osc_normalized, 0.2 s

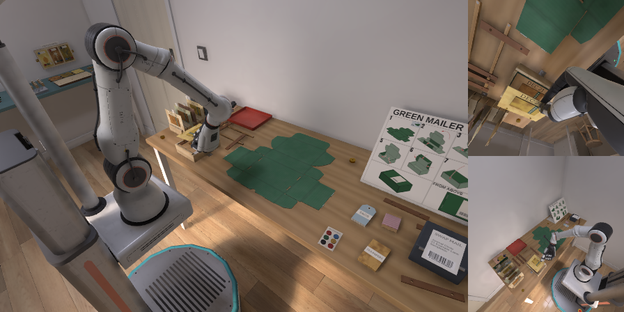R 445 148 113, 2 95 -31, -13 -30 -94, 0, tips 23 59 175, 25 75 178, 9 64 89, -15 61 79, -31 60 72. Base. Camera -144 -701 749, 55 58 -60, 66 -74 -10

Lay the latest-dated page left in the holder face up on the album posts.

[0.003, -0.006, -0.009, 0.000, 0.000, 0.000, 1.00, 0.000, 0.000, 0.000, 0.000, 0.000, 0.000, 0.000, 0.000, 0.000, 0.000, 0.000, 0.000, 0.000, 0.000, 0.000, 0.000, 0.000, 0.000]
